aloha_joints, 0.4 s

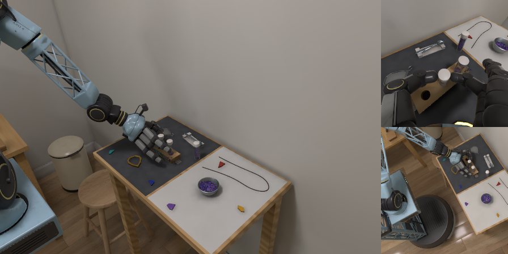R joints -59 42 -42 132 -103 22 -100, 660 41 63, 60 -51 -62, -64 -77 2, 24, tips 0 -26 158, 30 96 176, 0 21 160, -30 96 176. Torso joints 480. Base. Camera 93 -757 766, 56 62 -55, 72 -70 -5
[-1.030, 0.726, -0.734, 2.297, -1.798, 0.389, -1.753, 0.16, 0.000, -0.026, 0.158, 0.030, 0.096, 0.176, 0.000, 0.021, 0.160, -0.030, 0.096, 0.176, 0.480, 0.000, 0.000, 0.000]

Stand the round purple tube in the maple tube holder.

[-1.031, 0.727, -0.734, 2.296, -1.797, 0.389, -1.753, 0.24, 0.000, -0.031, 0.158, 0.030, 0.122, 0.159, 0.000, 0.029, 0.160, -0.030, 0.123, 0.158, 0.480, 0.000, 0.000, 0.000]
